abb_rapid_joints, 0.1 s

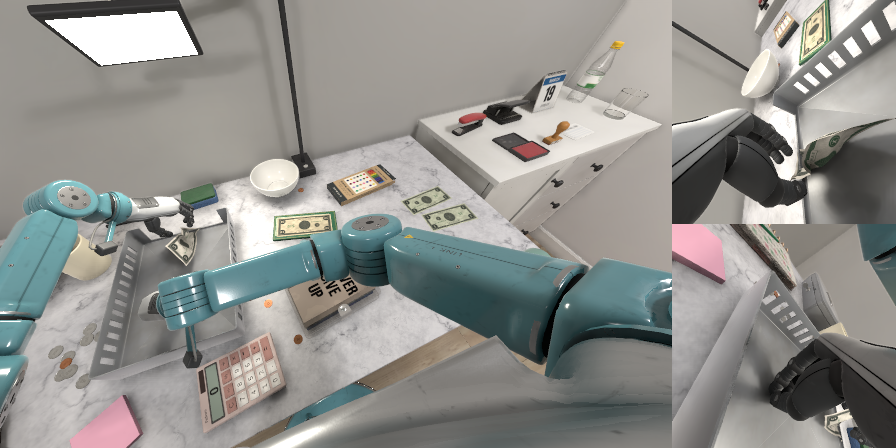R joints 68 -12 -90 78 25 -57 26, 431 230 19, 28 -2 -96, 35 93 8, 0, tips 14 40 123, 21 48 125, 4 50 125. L joints 60 28 -32 65 65 -68 -56, 656 241 46, 19 9 -98, -45 89 -1, 35, tips 15 -21 125, 21 -72 126, 4 -71 125. Torso joints 230. Base. Head -20 52. Camera 171 -26 526, 58 -21 -79, -34 -94 0
T_ROB_R: MoveAbsJ [68.1,-12.4,-90.4,77.5,25.5,-56.7,26.1], vmax, fine, tool0;
T_ROB_R: g_MoveTo 0.0;
T_ROB_R: Set_thumb [13.5,39.5,122.9];
T_ROB_R: Set_index [21.5,48.2,124.5];
T_ROB_R: Set_middle [3.9,49.8,125.2];
T_ROB_L: MoveAbsJ [59.5,28.1,-32.4,64.9,64.9,-67.6,-56.4], vmax, fine, tool0;
T_ROB_L: g_MoveTo 35.1;
T_ROB_L: Set_thumb [15.2,-21.4,124.6];
T_ROB_L: Set_index [21.4,-71.5,125.5];
T_ROB_L: Set_middle [4.3,-71.5,125.1];
Set_torso [229.8];
Set_base [0.0,0.0,0.0];
Set_head [-20.0,52.0];

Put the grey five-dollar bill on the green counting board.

T_ROB_R: MoveAbsJ [67.8,-12.4,-90.7,76.9,25.4,-56.4,26.0], vmax, fine, tool0;
T_ROB_R: Set_thumb [15.4,42.4,122.6];
T_ROB_R: Set_index [21.6,49.0,124.9];
T_ROB_R: Set_middle [3.9,49.9,125.1];
T_ROB_L: MoveAbsJ [56.4,29.5,-31.6,67.7,67.6,-67.5,-60.0], vmax, fine, tool0;
T_ROB_L: g_MoveTo 35.5;
T_ROB_L: Set_thumb [15.2,-21.5,124.6];
T_ROB_L: Set_index [21.4,-71.5,125.6];
T_ROB_L: Set_middle [4.2,-70.6,125.3];
Set_base [0.0,-0.1,0.0];
